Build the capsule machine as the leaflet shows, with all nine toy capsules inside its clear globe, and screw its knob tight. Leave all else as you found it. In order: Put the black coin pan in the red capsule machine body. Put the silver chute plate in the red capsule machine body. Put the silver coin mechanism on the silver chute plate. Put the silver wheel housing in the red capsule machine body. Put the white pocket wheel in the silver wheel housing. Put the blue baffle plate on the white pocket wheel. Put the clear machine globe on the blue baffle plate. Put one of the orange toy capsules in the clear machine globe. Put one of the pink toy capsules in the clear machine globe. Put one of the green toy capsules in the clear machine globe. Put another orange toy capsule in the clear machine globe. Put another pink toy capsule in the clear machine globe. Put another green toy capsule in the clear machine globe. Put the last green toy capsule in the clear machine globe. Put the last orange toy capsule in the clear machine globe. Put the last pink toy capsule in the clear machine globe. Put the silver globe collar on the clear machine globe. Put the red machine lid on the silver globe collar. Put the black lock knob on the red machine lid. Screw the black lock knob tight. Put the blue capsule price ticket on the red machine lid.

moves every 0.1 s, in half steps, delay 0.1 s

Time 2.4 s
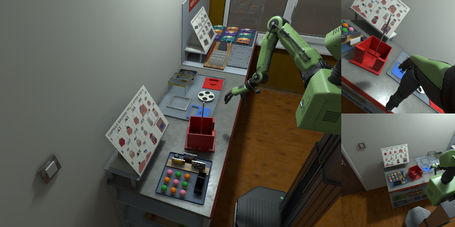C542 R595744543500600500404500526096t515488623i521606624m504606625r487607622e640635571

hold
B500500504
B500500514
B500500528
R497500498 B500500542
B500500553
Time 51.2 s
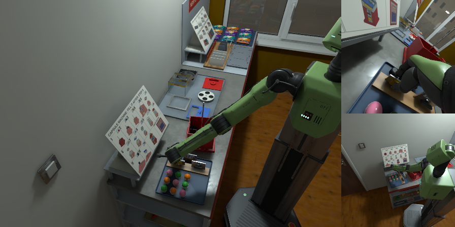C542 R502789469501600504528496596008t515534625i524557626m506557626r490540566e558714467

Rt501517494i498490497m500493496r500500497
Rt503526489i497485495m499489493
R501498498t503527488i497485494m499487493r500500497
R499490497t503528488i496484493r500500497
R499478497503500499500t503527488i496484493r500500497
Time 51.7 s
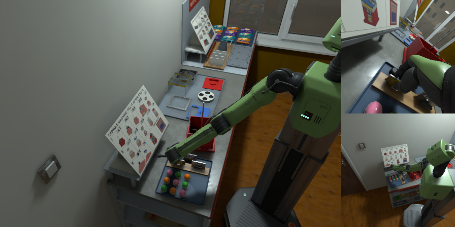C542 R502789469501600504528496596004t515536624i524556626m506556625r490540562e558714467

R498464499504498500500r500500497
R500460500504498500500r500501497
R502474501
R503488499
Rr500501498
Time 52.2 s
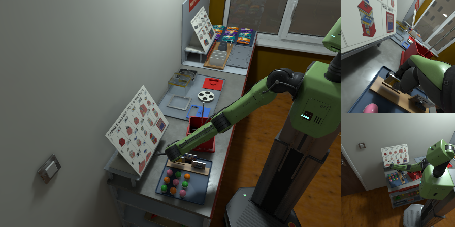C542 R502782469501600507527493596004t515536624i523556626m506556625r490541558e559715470

R500500500
hold
Rr500501499
R501498498
R498494495497494501500
R495490488496484503500
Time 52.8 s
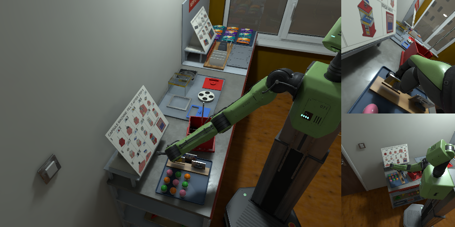C542 R502782469501600507527493596004t515536624i523556626m506556625r490543556e559715470

R493484484494476503500
R490478481491470504500
R491474479492468502500
R493472480493466501500
R493470480495466502500
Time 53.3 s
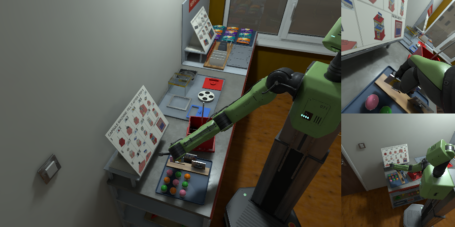C542 R500777464498600500503500600004t515536624i523556626m506556625r490543556e563717477

R495470481496466500500
R499468481497466501500
R499468481498464499500
R499468481498464499500
R498468478498466499500
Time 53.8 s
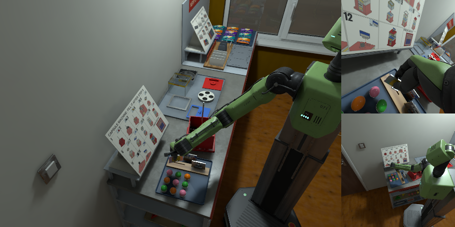C542 R499769459498600497471503596004t515536624i523556626m506556625r490543556e565717484

R499468477500466500500
R500468475500464500500
R503468474500464500500
R503468470500466500500
R504470468500466500500
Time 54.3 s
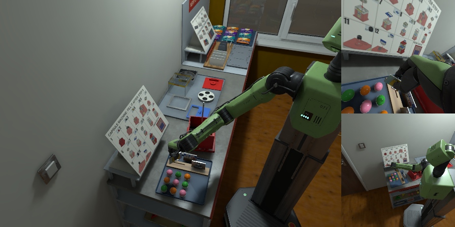C542 R499760453500600496443503582004t515536624i523556626m506556625r490543556e566717488

R503472465500466500500
R503472465500466500500
R504472463500466500500
R505476466500470500500
R505480471499474502500
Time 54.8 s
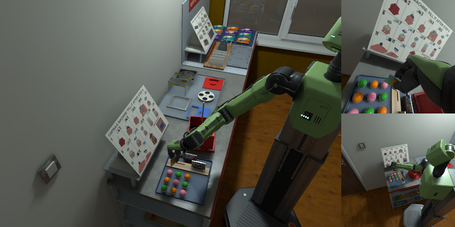C542 R500753444501600497420502560004t515536624i523556626m506556625r490543556e566717488

R502484476499480502500
R504488481500484500500
R501492489500490500500
hold
R500498500
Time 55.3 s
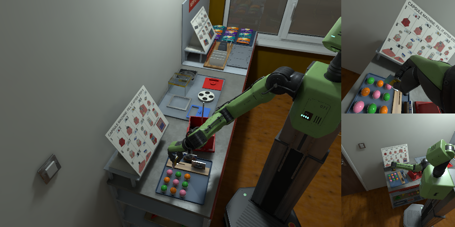C542 R500750440500600498412501548004t515536624i523556626m506556625r490543556e567718487

hold
B500500501
B500500509
B500500525
R501500498 B500500543
B500500558
